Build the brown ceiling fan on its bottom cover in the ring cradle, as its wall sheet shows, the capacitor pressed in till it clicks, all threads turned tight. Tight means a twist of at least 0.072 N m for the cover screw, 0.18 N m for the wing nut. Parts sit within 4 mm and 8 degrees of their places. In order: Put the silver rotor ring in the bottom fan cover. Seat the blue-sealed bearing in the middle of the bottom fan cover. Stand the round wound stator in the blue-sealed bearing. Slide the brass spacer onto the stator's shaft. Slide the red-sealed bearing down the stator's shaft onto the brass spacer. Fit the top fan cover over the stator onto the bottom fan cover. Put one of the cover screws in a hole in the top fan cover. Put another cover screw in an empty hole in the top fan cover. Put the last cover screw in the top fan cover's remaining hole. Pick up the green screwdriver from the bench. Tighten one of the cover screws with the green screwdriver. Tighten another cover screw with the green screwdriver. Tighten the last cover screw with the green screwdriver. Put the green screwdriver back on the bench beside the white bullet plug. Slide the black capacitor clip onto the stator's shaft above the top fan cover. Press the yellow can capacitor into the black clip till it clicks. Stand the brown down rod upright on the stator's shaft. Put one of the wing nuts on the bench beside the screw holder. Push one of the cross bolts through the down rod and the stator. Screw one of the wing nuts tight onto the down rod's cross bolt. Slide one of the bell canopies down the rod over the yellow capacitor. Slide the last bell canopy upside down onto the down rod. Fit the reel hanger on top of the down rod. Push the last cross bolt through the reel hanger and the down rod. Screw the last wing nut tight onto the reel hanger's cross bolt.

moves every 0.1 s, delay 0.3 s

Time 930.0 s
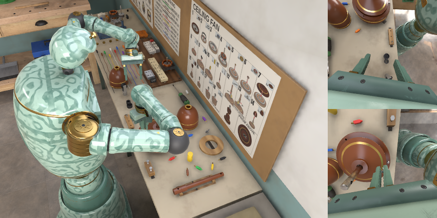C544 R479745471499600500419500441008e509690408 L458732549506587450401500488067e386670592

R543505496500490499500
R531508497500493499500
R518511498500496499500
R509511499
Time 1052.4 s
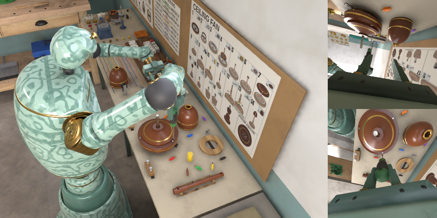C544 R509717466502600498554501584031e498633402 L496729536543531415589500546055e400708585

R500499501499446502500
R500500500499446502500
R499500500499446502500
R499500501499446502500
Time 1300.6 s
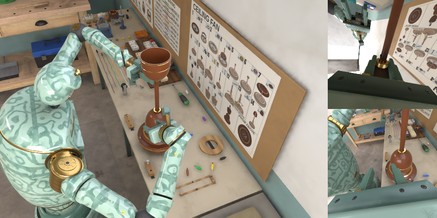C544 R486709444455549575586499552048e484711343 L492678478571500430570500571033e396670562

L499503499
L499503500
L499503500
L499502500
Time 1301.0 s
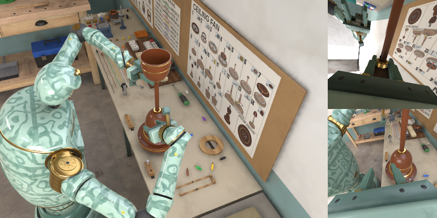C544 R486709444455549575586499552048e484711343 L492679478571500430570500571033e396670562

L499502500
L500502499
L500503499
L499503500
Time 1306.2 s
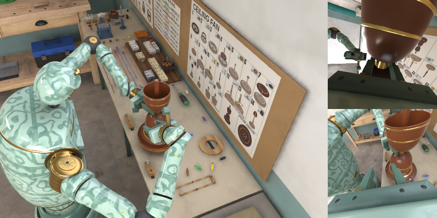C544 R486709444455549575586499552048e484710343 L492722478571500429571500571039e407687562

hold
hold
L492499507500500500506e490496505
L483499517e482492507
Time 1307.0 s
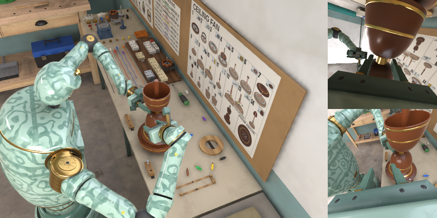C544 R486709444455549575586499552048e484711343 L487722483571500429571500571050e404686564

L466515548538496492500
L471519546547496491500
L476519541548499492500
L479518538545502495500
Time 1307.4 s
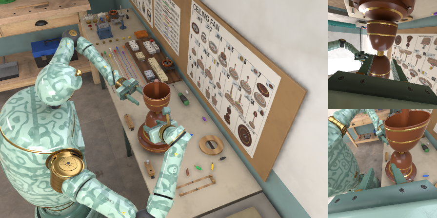C544 R486709444455549575586499552048e484711343 L472725501574512433568481571050e381682570

L479518540546504497500
L477519544549506499500
L474519547552510502500
L472520548552514506500
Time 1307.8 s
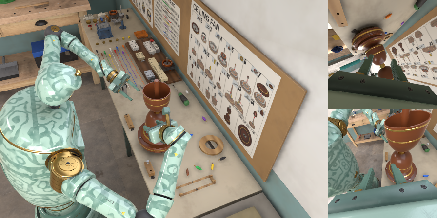C544 R486709444455549575586499552048e484711343 L462732518577543452563434542050e361675568

L472519549551517510500
L471518549549519513500
L473516546544519515500
L476513539536518516500e533473476
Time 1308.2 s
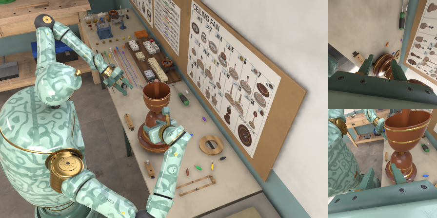C544 R486709444455549575586499552048e484711343 L451740537569570482567428479050e359656557

L480511533529516515500e525485486
L483508527523513513500e514494494
L486507521519510511500e508500498
L490504516514507508500e506500500
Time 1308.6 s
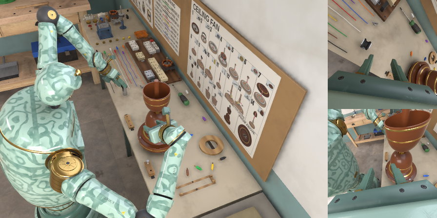C544 R486709444455549575586499552048e484711343 L440747556551585513563474427050e372640545

L493503511510505506500e505500501
L496501506506503503500e503500500
Le501500500
hold
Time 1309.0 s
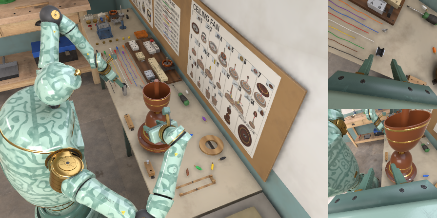C544 R486709444455549575586499552048e484711343 L436749563543587525557496418050e374640544

hold
hold
hold
hold
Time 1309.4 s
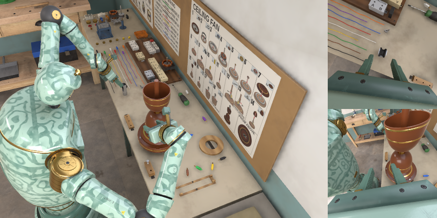C544 R486709444455549575586499552048e484711343 L435749564542587528555500417050e375640544

L503508503500502500500e498511512
L507516505500504500500e497522523
L509522507500505500500e497527527
L509520507500504500500e498526524
L508516505
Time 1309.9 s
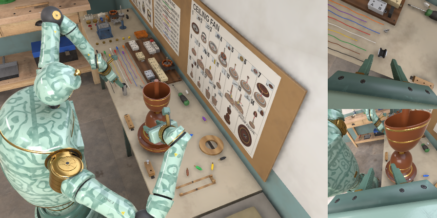C544 R486709444455549575586499552048e484711343 L436752565542587527554500416050e374642546

L506513504
L504510503
L503507502
hold
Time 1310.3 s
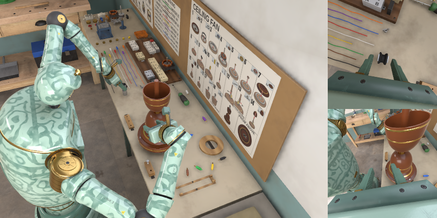C544 R486709444455549575586499552048e484711343 L440760567543587525550500413050e375653557

L500501500
hold
hold
L500499499500500499460
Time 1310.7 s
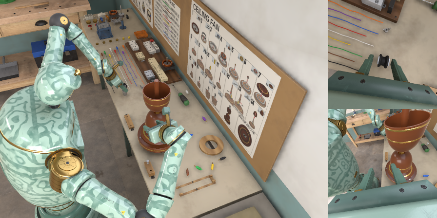C544 R486709444455549575586499552048e484711343 L441762568543587525550500413050e376655558

L500499499500500499460
L500499500500501500471
hold
L500499500500500500500
hold
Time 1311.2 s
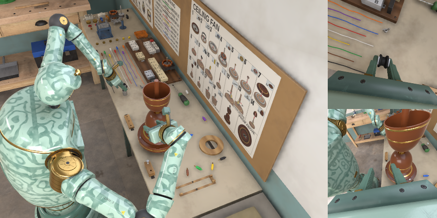C544 R486709444455549575586499552048e484711343 L441762568544587525550500413026e375656559

hold
L499491500
L499482500e498483488
L499480499e497483487
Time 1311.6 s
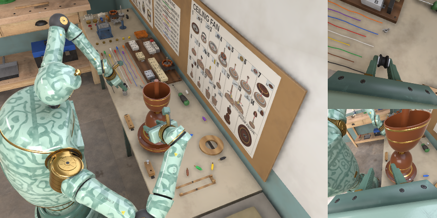C544 R486709444455549575586499552048e484711343 L441762568543587524550500413026e375656559

L500484499e497488490
L500491500
hold
hold
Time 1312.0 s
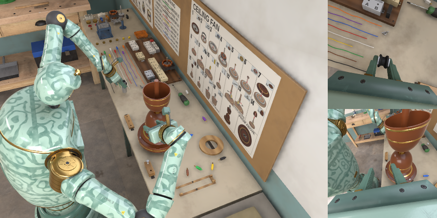C544 R486709444455549575586499552048e484711343 L441756568544587525549500413026e374651555

hold
R499498500 L499498500
R499494499e499497501 L499494500e504491496
R499487499e497493502 L499487500e507483493
R498481499e496486503 L499481499e507477492
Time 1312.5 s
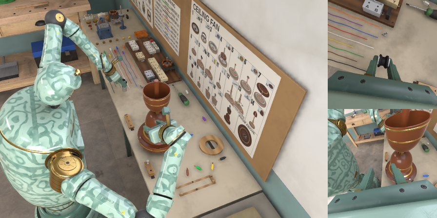C544 R486709444455549575586499552048e484711343 L441755568543587524550500413026e374649553

R498478500e496482503 L499477499e506474491
R499473500e496479503 L499473500e506470487
R499474500e496478503 L499473500e506471488
R500475499e495478502 L499475499e505473490
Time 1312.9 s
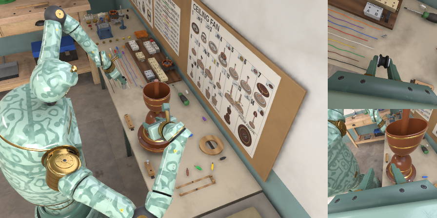C544 R485703444455549575586499552048e483708344 L441749568544587524550500413026e376643551

R499477500e495478502 L500477500e503476493
R499478500e496479502 L500477500e502477494
R500480500e495480502 L499479500e501479496
R500479500e495478501 L499478500e500479497
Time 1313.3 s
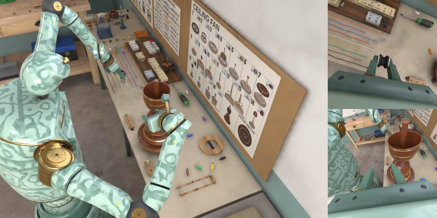C544 R485692444455549575586499552048e481698346 L441738568544587524549500413026e378631546

R500478500e495477501 L500478500e499479498
R499477500e496477502 L500477500e498479498
R500478500e496478502 L499478500e497480499
R500478500e496478502 L499478500e497480499
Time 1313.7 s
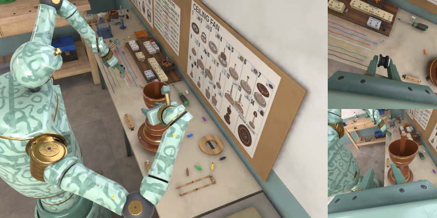C544 R485682444455549575586499552048e479687347 L441728568544587524550500413026e379620544

R500479500e496478501 L500479499e498481499
R499480500e496479501 L500479499e498481499
R499480500e496479502 L500479500e498481499
R500479500e497479502 L500478500e498480499
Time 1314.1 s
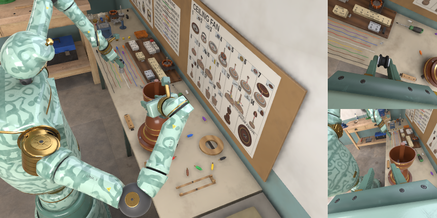C544 R486674444455549575586499552048e478680348 L441720568543587524549500413026e378613543

R500479500e497478502 L499479500e498480499
R500480500e497479501 L499480500e499481500
R501483500e496480501 L500483500e498484503
R500489500e497485501 L500489500e498490505
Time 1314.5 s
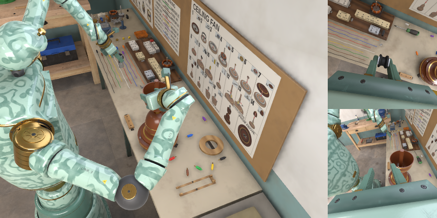C544 R485664444455549575585499552048e476669348 L441710568543587524549500413026e377603543

R500495500 L500495500e498496504
Le499499501
hold
hold
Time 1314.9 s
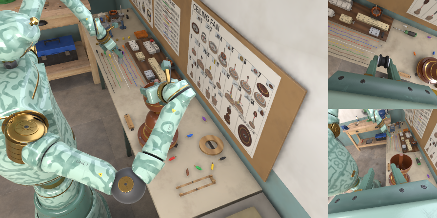C544 R486660444455549575586499552048e475663349 L441706568543587524549500413026e377599544

hold
R499499500
B494502499
B484505498
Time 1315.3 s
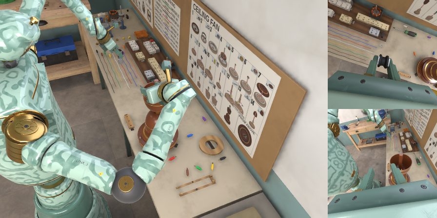C544 R486660444455549575586499552048e475663349 L441706568543587524549500413026e377599544

B476508498
B478507498
hold
hold
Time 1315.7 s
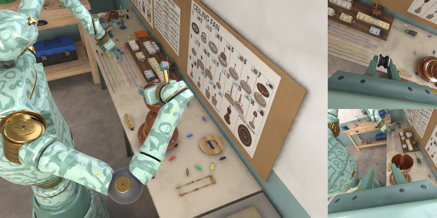C544 R483660444455549575586500551048e472663348 L438706568543587524549500413026e374599544

hold
hold
hold
hold
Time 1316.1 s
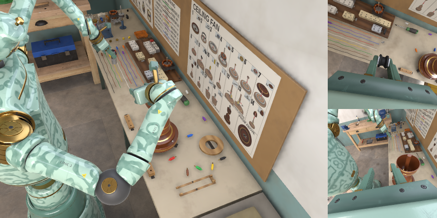C544 R478660443456549575586500551048e466663347 L434706567544587524549500413026e368599544

hold
hold
hold
hold
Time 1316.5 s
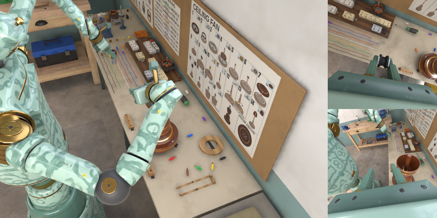C544 R477659443456549575586499551048e466663347 L433705567544587524549500413026e369599543

hold
hold
L500498501500499500500
L499496503500497500500e499498498
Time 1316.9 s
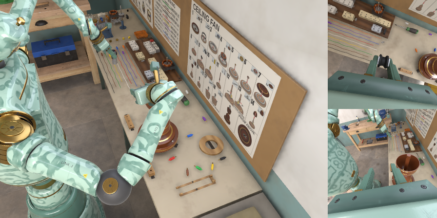C544 R477660443456549575586499551048e466663347 L433706567544587524549500413026e369599543

L498493505500496500500e496497499
L497491506500495500500e492498501
L496490507500494500500e485500505
L494489506500493500500e474507513
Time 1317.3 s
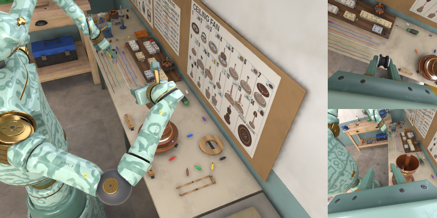C544 R477660443456549575586499551048e466663347 L433704568543587525552500414026e368598543

L492488505500492500500e464515520
L491488503500492500500e458524525
L490487501500493500500e457531525
L489486499500494500500e457538524
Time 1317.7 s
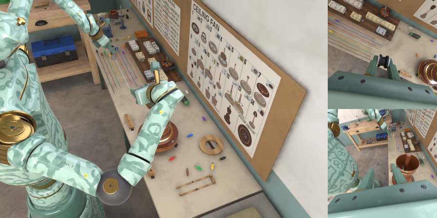C544 R477660443456549575586499551048e466663347 L431700570541587529559500419026e362599545

L487485496501495500500e459543521
L485485493501497500500e462549518
L485484490e468552514
L486483488500502500500e472556511
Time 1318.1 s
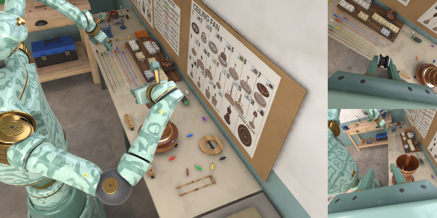C544 R477660443456549575586499551048e466663347 L427695571538587533567499425026e344611556

L487484487500505500500e479556507
L488486487500507500500e488553503
L490488488500508501500e493549502
L491489490501508501500
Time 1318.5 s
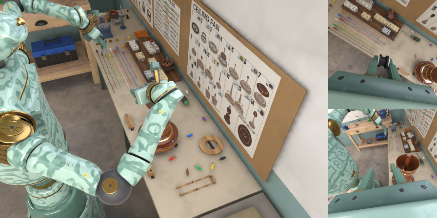C544 R477660443456549575586499551048e466663347 L421688566538587533566499425026e330633562

L492490491501508501500e501539499
L493491493500508500500e504533497
L495492494500507500500e503525498
L496494496500505500500e504516498
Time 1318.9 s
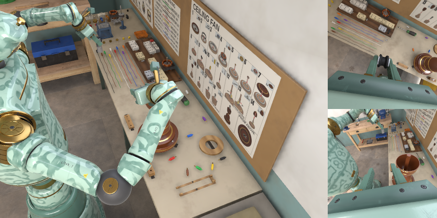C544 R477660443456549575586499551048e466663347 L417683562541587528557500418026e326655563

Le503508499
L499498499500501500500
hold
hold
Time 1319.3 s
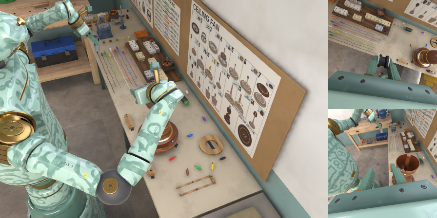C544 R477660443456549575586499551048e466663347 L415681559544587524549499413026e328666562

L500500500
R500499498 L501499498
R504497490 L507497490500501500500
R507495482 L512496481e508475507
R508494479 L514495478e520488506
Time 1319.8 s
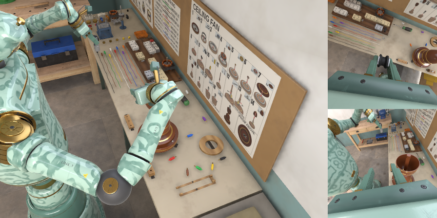C544 R477660443456549575586499551048e466663347 L415681559544587524549499413026e328667562

R507495481 L515495477500501500500e531509505
R507495484 L516495478
R507496484 L517495476500502500500
R507495482 L523493466
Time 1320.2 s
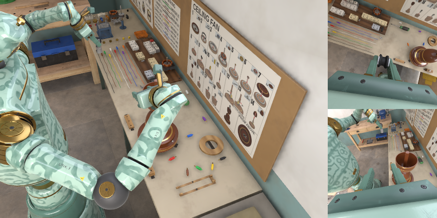C544 R480658436456549575586499551048e465661344 L419679552544587524549500413026e332660564

R507495480 L531490453500502500500
R507495482 L537488446500503500500
R506496486 L538488445500503499500
R503498493 L537489445499503499500
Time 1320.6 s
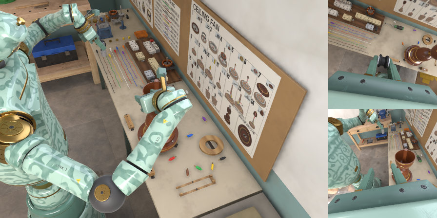C544 R483656429456549575586499551048e463660341 L428677540544587523547500412026e350665565

R500499498 L536489446
L536489445499503500500
L536489445500503500500
L537489445500503499500
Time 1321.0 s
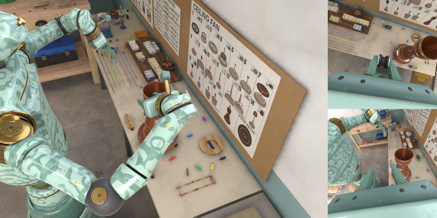C544 R485655424456549575586499551048e462658338 L444673518545587522543500410026e379659560

L536489446499502499500
L533490450499502499500
L530491455499502499500
L524493464498502499500
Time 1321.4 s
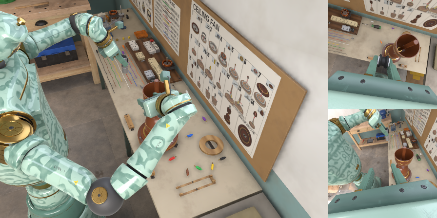C544 R485655424456549575586499551048e462658338 L460669495545587521540501409026e402649545

L518495473498502499500e514492476
L512496481
L509496487
L505498493499501500500
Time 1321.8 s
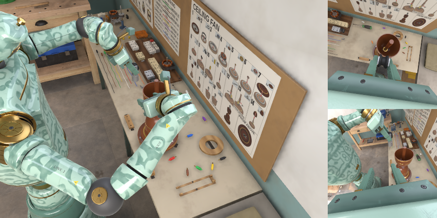C544 R485655424456549575586499551048e462658338 L471665478545587520538501408026e415644528

hold
hold
hold
L499500500
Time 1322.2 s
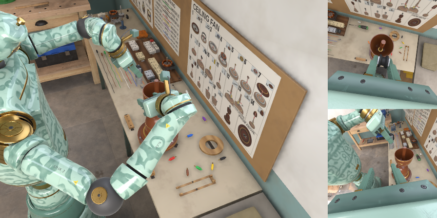C544 R485655424456549575586499551048e462658338 L475664473546587519537500407026e418642523

hold
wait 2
L510498505500501500500
L522497510500502500500
L529497513500502500500
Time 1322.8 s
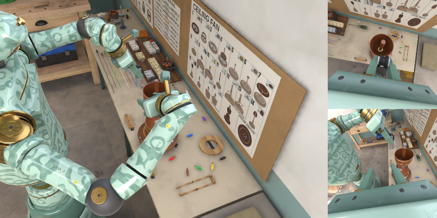C544 R485655424456549575586499551048e462658338 L475665473546587518537500407026e418642523

L530497513500502499500
L526498512500502499500
L519500509500502499500e503513493
L512502506e502512495
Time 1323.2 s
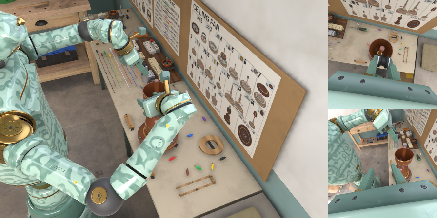C544 R485655424456549575586499551048e462658338 L482664477546587517535500406026e419646521

L506504503
L502503501
L500501500
hold
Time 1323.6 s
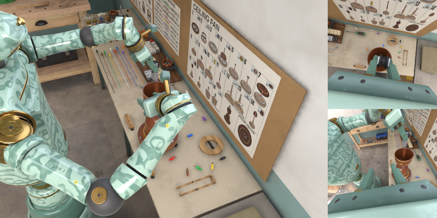C544 R485655424456549575586499551048e462658338 L491664481546587516533500406026e421650518

hold
L500500500500501499500
L499502499
L499503499500501499500
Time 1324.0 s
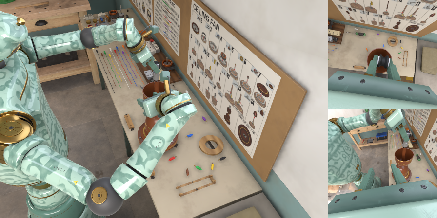C544 R485655424456549575586499551048e462658338 L491665481547587516533500406026e421651518

L499503499
L500503500
L499504500
L499504500
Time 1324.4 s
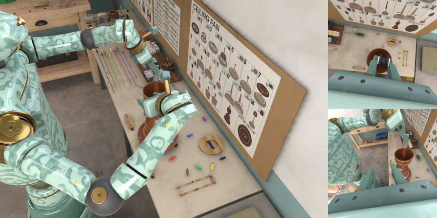C544 R485655424456549575586499551048e462658338 L491666481548586516532500405026e421653518

L499504500
L499504500
L499504500
L500504500
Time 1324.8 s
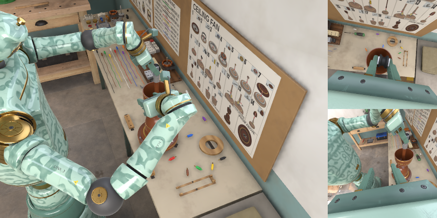C544 R485655424456549575586499551048e462658338 L491668481548586516532500405026e421654518

L500504500
L499504500
L499503500
L499503500
